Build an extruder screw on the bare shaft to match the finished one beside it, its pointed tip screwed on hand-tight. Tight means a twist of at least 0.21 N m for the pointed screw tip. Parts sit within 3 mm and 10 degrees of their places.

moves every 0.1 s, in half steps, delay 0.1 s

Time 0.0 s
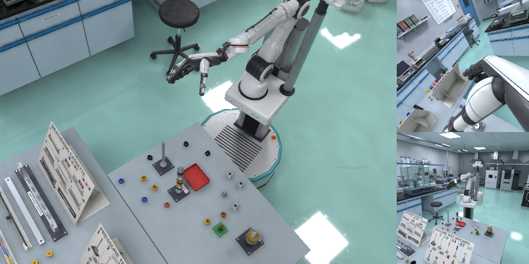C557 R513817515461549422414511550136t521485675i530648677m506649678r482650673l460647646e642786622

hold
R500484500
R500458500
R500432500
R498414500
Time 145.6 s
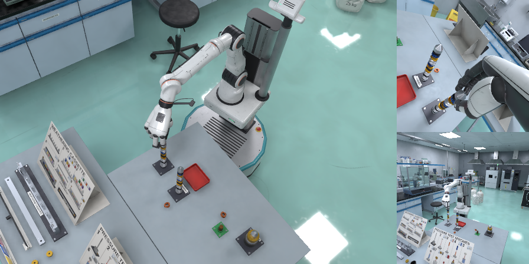C557 R489884483501600500456500410020t520544677i534585679m508585678r486560580l469560573e569813592

R504500501500548502500
R504500501502550501500
R504500501502552501500
R504500501502556501500
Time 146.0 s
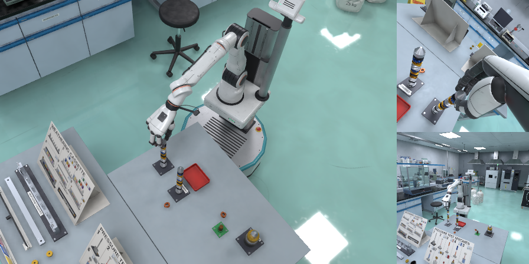C557 R489884483501600499425500433020t520544677i534585679m508585678r486560580l469560573e572813592

R502500501502564501500t505519495m500491496r499501499
R502500501502576501500
R504500501502586500500
R504500499502588500500
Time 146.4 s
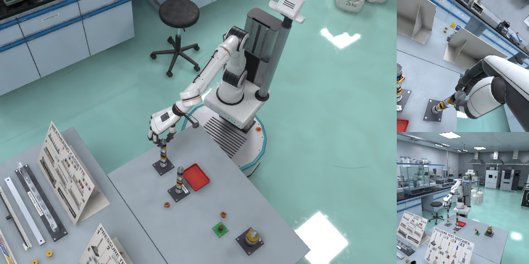C557 R489884483500600499404500472020t520544677i534585679m509585678r485561580l469560573e571814588

R504500499504588499500
R504500499504584499500
R502500500504578499500
R502500500503572497500
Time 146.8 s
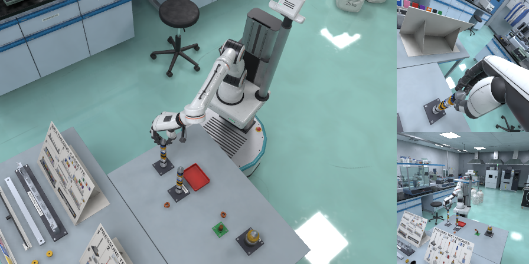C557 R490884483499600498410500543020t521544677i534585679m509585678r485561580l469560573e564823567

R502498500503564497500t504518495
R502500500501542498500t502509498i499495498m500496498
R502500500501510498500t500499500i500501500m500499500
R502498500501478498500m500501500
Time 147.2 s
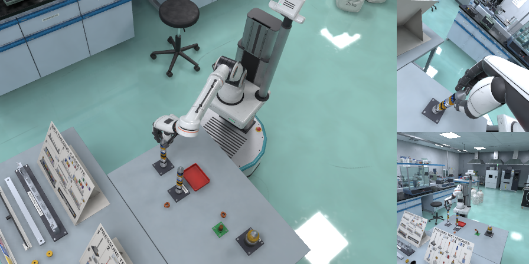C557 R490884483499600499432500573020t520544677i534585679m509586678r485561580l469560573e559831557

R502498501502452500500t501498500i500501500m500501500
R502500501500436500500t500498500i500502500m500502500
R502498501498426500500t500497500i500503500m500503500
R502496501498422500500t500493500i500511499m500509500r500497504l500500503
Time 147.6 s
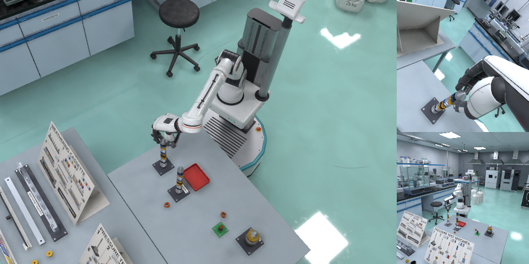C557 R490885483500600501410500544026t520541677i535588679m509589678r485561580l469560573e565822569

R503496503498416500500i499510499m500510499r500497509l501497507
R501498504496414501500t501497499i499506499m500506499r501497509l502495506
R501496506496416501500i499500500m500501500r500500503l501498506
R501494504496420501500r500500503l500500504
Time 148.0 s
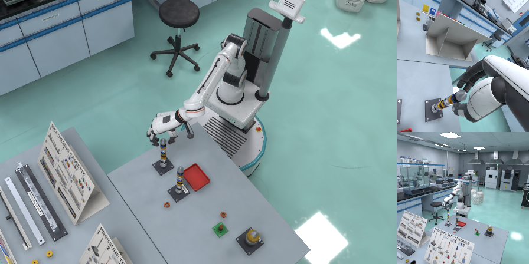C557 R490885483501600502401501490041t521535677i534598678m509598678r486557588l470556579e570816582

R501494504496426501500r500500503l500500504
R499496504496436499500
R499498504496442499500r500500503
R499498504496448499500r500500503l501500501
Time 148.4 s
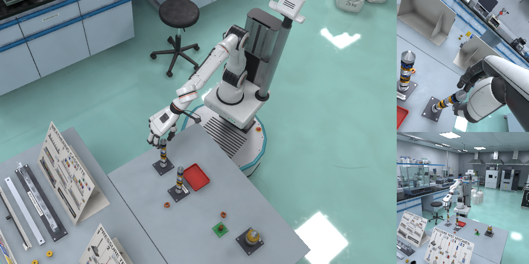C557 R490885483500600502421501439040t521536676i533597678m509597678r486557591l469555584e572813591

R499496504496450499500
R499496502498450499500
R499498502498448499500
R500498502498446499500
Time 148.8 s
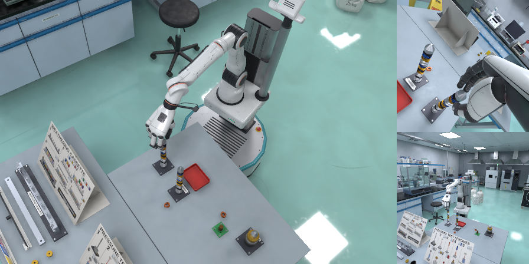C557 R490884483500600501455501411040t521536676i533597678m509597678r486557594l470555585e568813592

R500498502498444499500
R500498502498440499500
R499498502500434498500
R499498502500430498500
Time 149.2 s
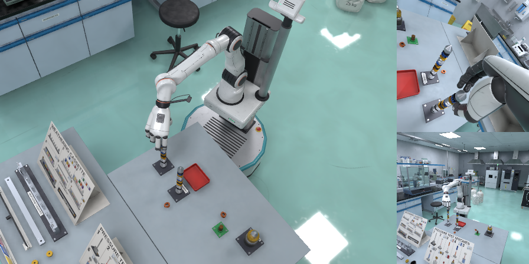C557 R490884483499600500497500400040t521536676i533597678m509597678r486557594l470555585e560817587

R500500500500426498500
R500500500501424496500i500497500m500498500
R500498502503424495500t500503501i500494500m500495500
R499500502501426498500i500494500m500495500
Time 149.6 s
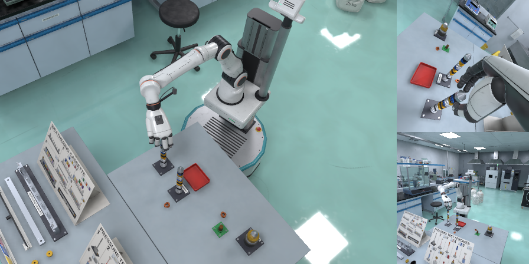C557 R489884483499600500551500414038t521536676i533595678m509596678r486557594l470555585e545826575

R500500502501450498500t500504500i500494500m500495500
Rt500506500i500494500m500495500
R502498501503496497500t500506500i500494500m500495500
Rt500505500i500499500m500495500
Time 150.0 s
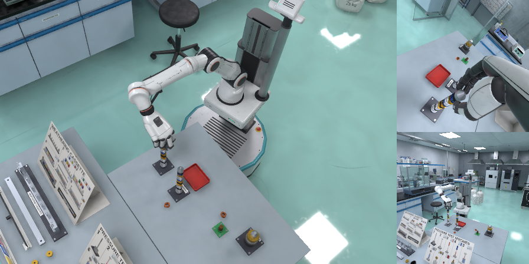C557 R489884483499600499574500432025t521542677i534588679m509589678r486557594l470555585e539833570

Rt500501500i500500499m500495500
Rt500503499i500496499m500499499
Rt500510497i499492498m500497498r500500498l500500498
Rt501515496i499490498m500495497r500500496l501500496
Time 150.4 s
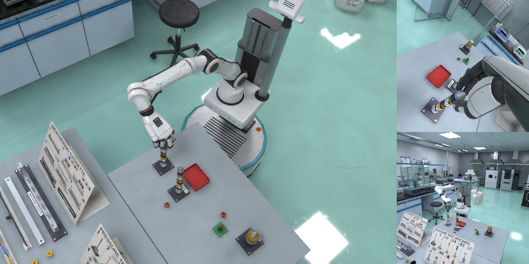C557 R489884483500600500574500433022t521543677i534587678m509586678r486557594l470555585e538834569

Rm500494498r500500496
R501500504r500500496l501501496
Rr500500496l501501496
Rt502515496i498491497m500494497r500500496
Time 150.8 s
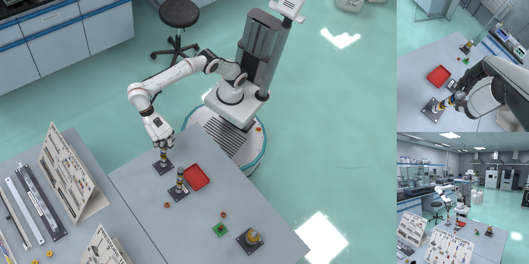C557 R489884483500600500574500433020t521544677i535585679m509586678r486557589l470556580e538834569

Rt502517495m499493497r500501496l500501497
Rt502518495i498490497m499492497r500501496l500501497
R501498504500504500500r499501496l500501497
R500498502500520500500t503518495r499501497l500501497
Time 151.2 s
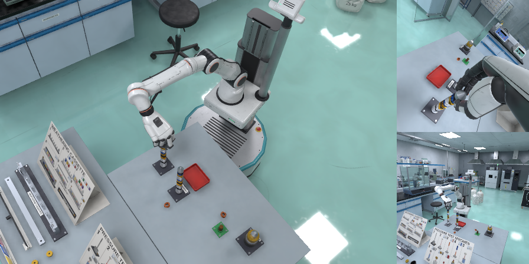C557 R489884483500600500574500433020t521545676i534585679m508586678r487557584l470557576e538834569

R500500502500540500500r499502498
R501500504498560500500r500502498l500501498
R501498504499572502500
R501498504499574502500r500502499l500501499
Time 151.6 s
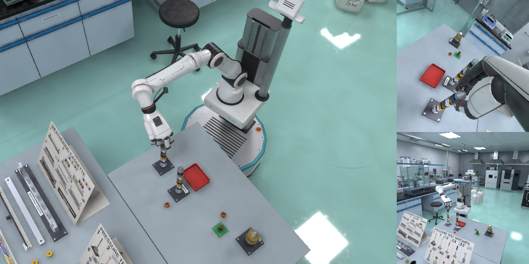C557 R489884483501600501547500412020t521545676i535585679m508586678r486559580l469559573e549823579

R501500504497574503500
R503500503497570503500
R503498503499566502500
R503500503499562502500
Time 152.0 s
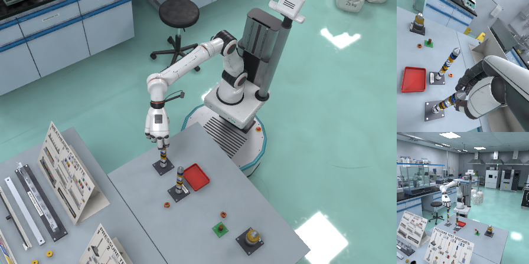C557 R489884483501600501495501400020t521545676i535585679m508586678r486561580l469560572e562816588

R503500503499556504500
R503498503501552504500
R503500503500550502500t504517495i497489496r499501499
R503500503500550502500
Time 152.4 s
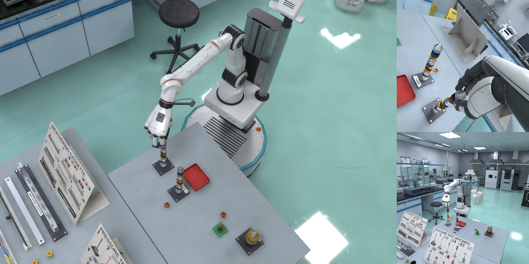C557 R489884483501600500459501409020t521545676i535586679m508586678r486561580l469560572e568813592

R503500503500550502500
R502500501500550502500
R502500501502552501500
R502500501502560501500
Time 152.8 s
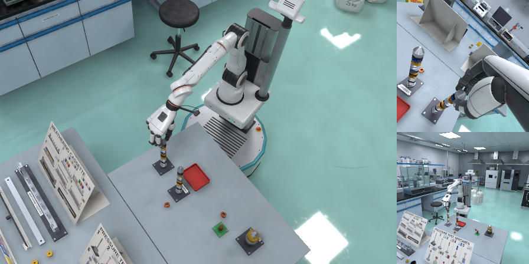C557 R489885483501600499425500434020t522545676i534586679m508586678r485561579l469560572e572813592

R502500501502568501500
R502500501502578501500
R502500501502588500500
R502500500502590500500
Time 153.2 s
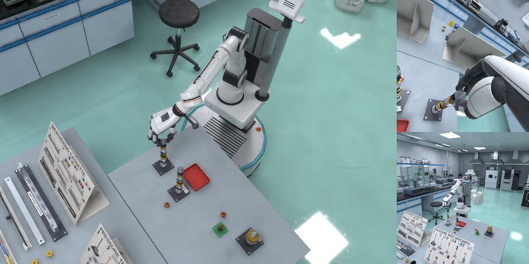C557 R490885483501600499403500475020t522545676i534586679m508585678r485561579l469560572e571814587

R502500500502586500500
R502500500504580499500t501517495
R502500500504578499500
R500500500504572499500
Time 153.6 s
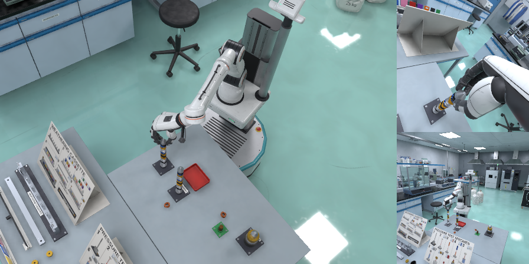C557 R490885483500600499411500545020t522544676i534586678m508585678r485561579l469560572e564824566

R500498502503564497500t502514496i499491497m500494497
R500500502501536498500t501505499i499497499m500498499
R500500502501502498500t501500500i500501500m500501500
R502498501502468500500t501499500i500502500m500501500
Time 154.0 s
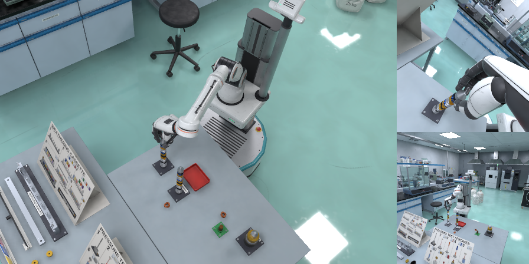C557 R489885483499600499432500573021t521544677i534586678m508586678r485561579l469560572e559831557

R500498502500446500500t500498500i500502500m500502500
R503498503500432500500t500498500i500502500m500502500
R503498503498426500500t500495500i500506500m500506500r500499501l500499501
R502496501498420500500t500492500i500509500m500509500r500498506l501498505
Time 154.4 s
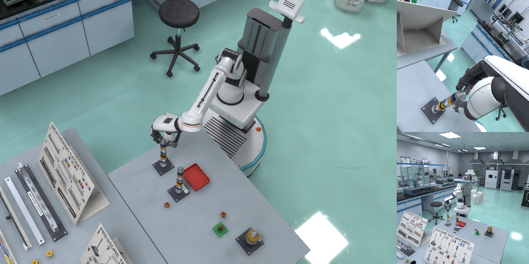C557 R490885483500600502408500539027t521541677i534589678m508588678r485561579l469560572e566821571

R501496504496416501500t500496500i500507500r500498505l501498504
R501496504496414501500r500498508l501498507
R501496504496416501500m501501500r500500505l500499505
R501494504494422501500r500500505l500500504
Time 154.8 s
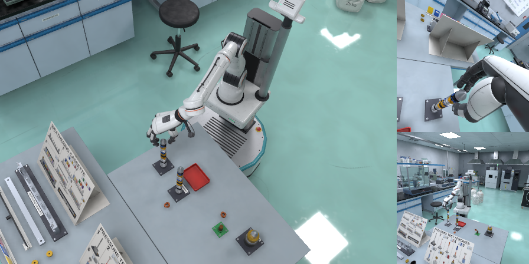C557 R490885483500600502403501477040t521536677i534597678m508597678r486558587l469557579e571814587

R501494504494430500500r500500503l501500502
R499494504496440499500i500499500r500500503l501500502
R499498502496444501500r500499502l501500502
R499498502496448501500r500499502
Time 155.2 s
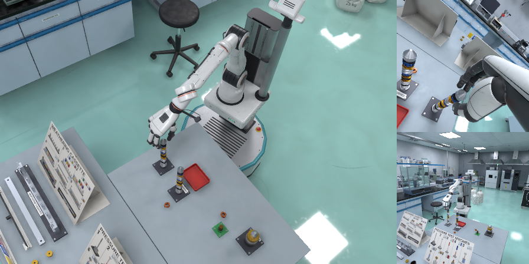C557 R490885483500600502427501432040t521536677i534597678m509597678r486559592l469556582e571813592

R499496504498450499500l501499502
R499496502498450499500r500499501
R499498502498450499500
R500498502498446499500
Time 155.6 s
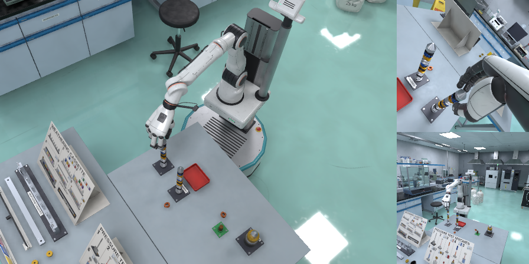C557 R490885483499600501453501412039t521536677i534596678m509597678r486557593l470556584e569813592

R500496502497444497500
R498496500497440497500
R498498500500434498500
R500500500500428498500
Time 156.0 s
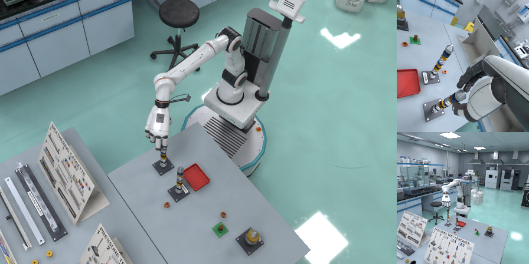C557 R489885483499600500494500400039t522536677i534596678m509597678r486557594l470555584e562816588

R500498502500426498500
R500498502501424498500t500504500i500495500m500497500
R500498502501424496500t500505500i500493500m500495500
R500500500503432495500t500505500i500493500m500495500
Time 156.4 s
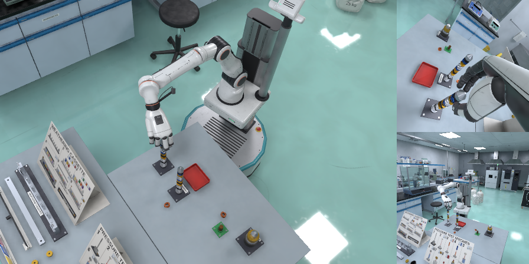C557 R489884483498600500548501412038t522537677i534595679m509596678r486557594l470555584e548824578

R500500500503460495500t500505500i500493500m500495500
R502500501501486498500t500504500i500493499m500495500
R503498503501498498500t500504500i499498499m500495500
Rt500499500i499499499m500495500
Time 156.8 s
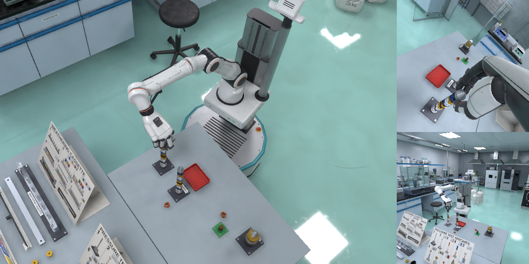C557 R489885483499600499574500432024t522543677i534587679m509589678r486557594l470555584e539833570

Rt500504499i499496499m500499499
Rt501510497i499492498m499497498r500501497l500500498
R500498502500502500500t501514496i499491498m499496498r500500496l501500496
R500498502500516500500r500500496l501501496
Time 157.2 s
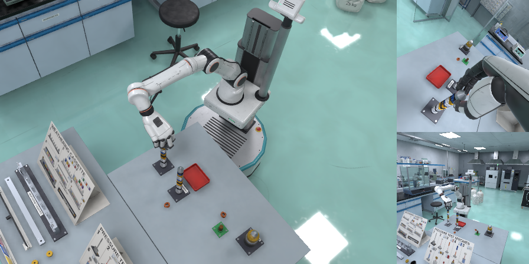C557 R489885483500600500574500432022t521543677i534586678m509587678r486557593l470556584e538834569

R500498502500536500500r500500496l501501496
R501498504500556502500t502513497m500495498r500500496l501501496
R501498504499570502500t502515496i498491497r500501496
R501498504499574502500t503516496i498490497m500493498r500501496l500501497
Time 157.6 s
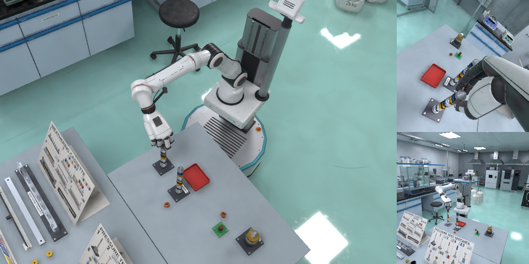C557 R489885483501600501555501416020t520545676i534586678m508587677r486557587l470557578e544827575

R501498504497574503500t503517495m500493497r500501496l500501497
R503498503497570503500r500501496l500501497
R503498503499566502500l500501497
R502498501499562504500r499502498
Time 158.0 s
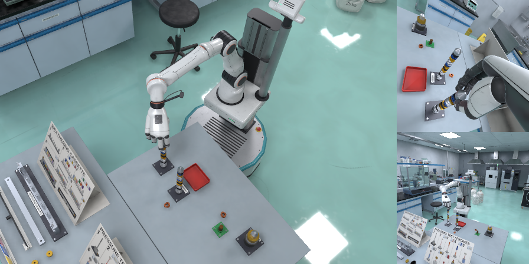C557 R489885483502600500503500400020t520545676i534586678m509587677r486558582l470558574e559817586

R502498501499556504500
R503498503499552504500
R501498504500550502500r500502498l500501499
R500498502500550502500
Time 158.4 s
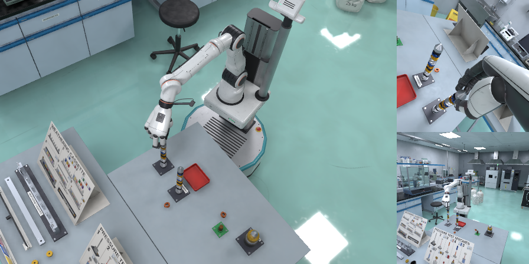C557 R490885483501600500456500410020t520545676i534586678m509587677r486560580l469559573e569813592

R502498501500550502500
R502498501502550501500
R502498501502552501500
R502498501502556501500
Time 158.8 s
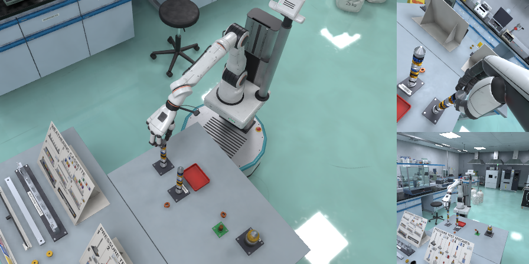C557 R490885483501600499425501434020t520545676i534586678m509587677r486561579l469560572e572813593

R502498501502564501500
R500498502502576501500
R500498502502586501500
R500498502504590501500
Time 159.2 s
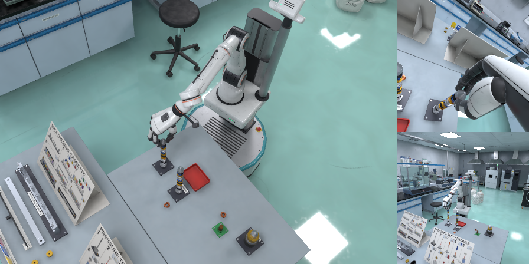C557 R490885483501600499404500472020t521545676i534586679m509587677r486561579l469560572e571814588

R500498502504588499500
R500498502504582499500
R500498502504578499500
R500498502503572497500
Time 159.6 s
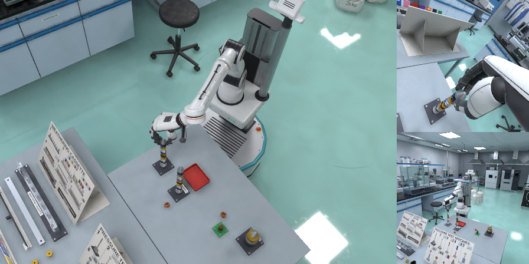C557 R490885483499600498410500543020t521545676i534586678m509587677r486561579l469560572e564823567

R500498502503566497500t503515496m500494498
R500498502503540497500t502507499i499496499m500497499
R500498502501508498500t500499500i500501500m500501500
R501498504501474498500
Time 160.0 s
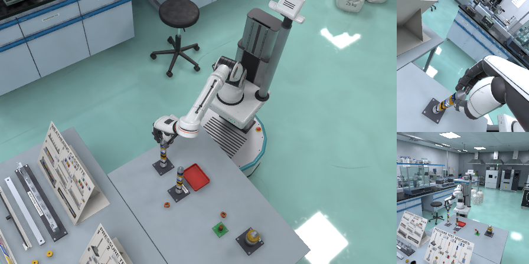C557 R490885483499600500432500574021t520544677i534586679m509587678r486561579l469560572e559831557

R501498504501446498500t500499500i500502500m500502500
R503498503500432500500t500499500i500502500m500502500
R503498503498426500500t499497500i500504500m500504500
R502498501498420500500t500492499i499509499m500507500r500498506l501498505
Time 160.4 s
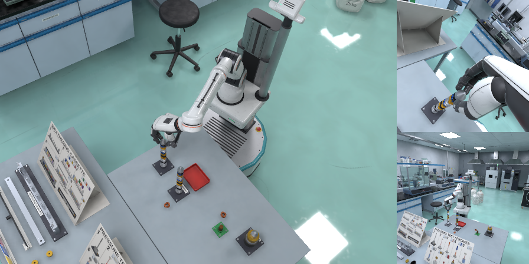C557 R490885483500600501409500541026t521542677i535589679m509589677r486561579l469560572e566821570

R501496504498416500500t500495499r500498505l501496506
R501496504496414501500t501498500m500504500r500497509l500498506
R501496504496418501500i500501500r500499506l500499503
R501496504496422501500r500500505l501500502
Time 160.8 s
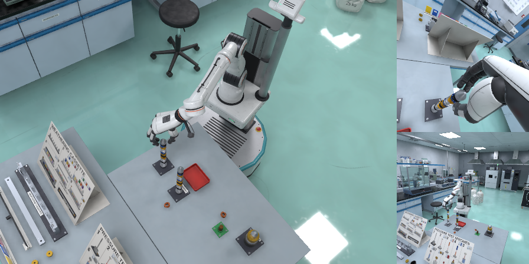C557 R490885483501600502401501487039t521536676i534597678m509596677r486559586l469556577e570815583

R501496504496428501500r500500503l501500502
R499496504496436499500r500500503l501500502
R499498504496444499500l500500502
R499498504496448499500r500499502l500500502
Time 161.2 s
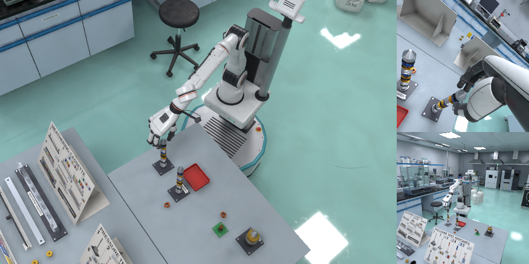C557 R490885483500600502426501433039t521537677i534597678m509596677r486558592l470556581e571813592

R499498504498450499500l500500502
R499498502498450499500r500499501l501500502
R500498502498448499500
R500498502498446499500l501499502
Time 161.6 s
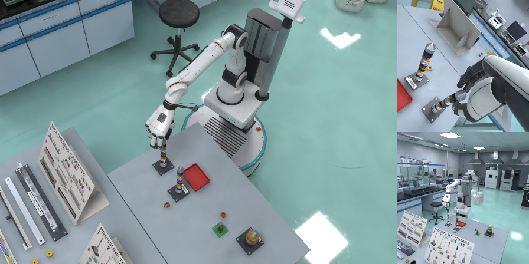C557 R490885483500600501457501410039t521537677i534597678m509596677r486557594l470556583e568813592

R499498502498444499500
R498498500498440499500
R500498500500434498500
R500498502500430498500
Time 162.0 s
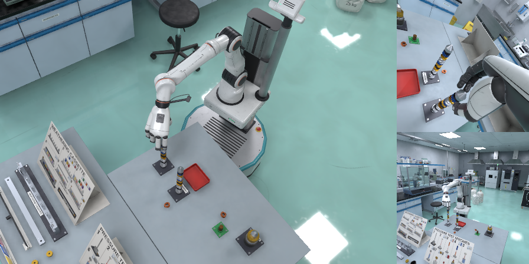C557 R489885483499600500493500400039t521537677i534597678m509596677r486557594l470555585e562816588

R499500502500426498500
R499500502501424496500t500503500i500498500m500498500
R500500500501424496500t500505500i500496500m500496500
R500500500501430498500i500496500
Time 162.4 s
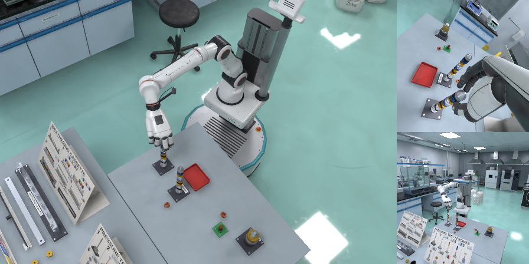C557 R489885483498600500546500411038t522537677i534596678m509596677r486557594l470555585e548823579

R502498501501454498500t500504500i500496500m500496500
R502498501503484495500t500504500i500496500m500496500
R502498501t500504500i500496500m500496500
Rt500504500i500496500m500496500
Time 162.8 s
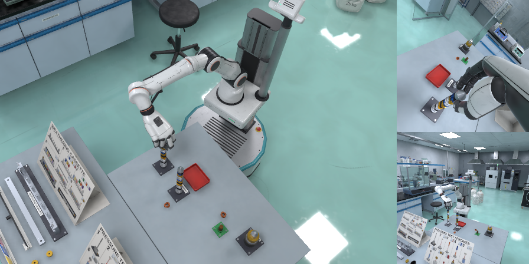C557 R489884483500600500573500432025t522543677i534590678m509590678r486557594l470555585e539833570

Rt500499500i500496500m500496500
Ri500495500m500501500
R500500502500502500500t500507498i499498499m500499499r500500499l500500499
R500500502500514500500t501515496i499497498m500496498r500500496l500500497
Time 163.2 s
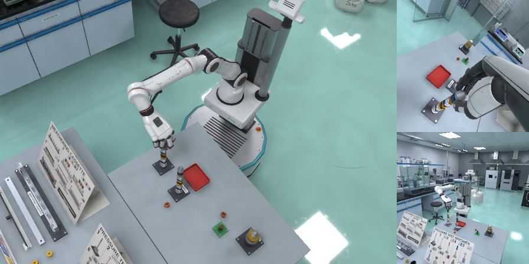C557 R489885483500600500573500432024t522542677i534586678m509588678r486557594l470555585e539833570

R501498504500532500500t501515496i499496498m500495498l501500496
R503498503498554500500r500500496l501501496
R502498501499568502500t502515496i499494498m499494498r500500496l501501496
R502498501499574502500t502516496m499493498r500500496l501501496
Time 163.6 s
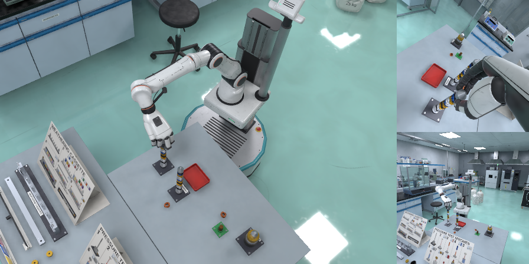C557 R489885483501600501556500417021t521545676i534587677m509588677r486557590l470556581e544827575

R502498501499574502500t503517495i499493498r500501496l500501497
R502498501497570503500r500501496l500501497
R502498501497566503500m500493497r499501496l500501497
R502498501499562502500
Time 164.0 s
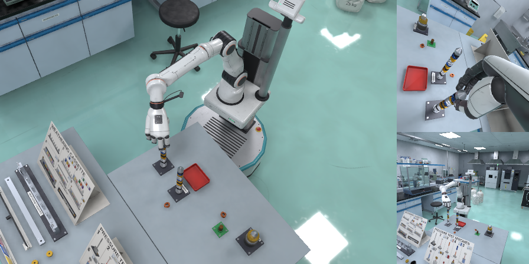C557 R489885483501600501504501400020t521546676i534587677m508587677r487557584l470557576e558817586

R502498501499558504500i498493498r499501497l500501498
R502496501499554504500
R502498501499550502500r500502498l500501498
R502498501500548502500
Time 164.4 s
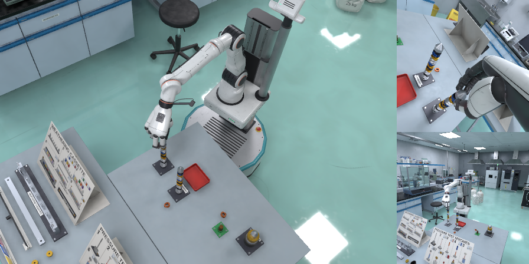C557 R490885483501600500460501408020t521546676i534587678m509587677r486558581l469559573e568814592

R502498501501548504500
R502498501500550502500t502516496i499492498r499502499
R502498501500552502500
R500498500502558501500
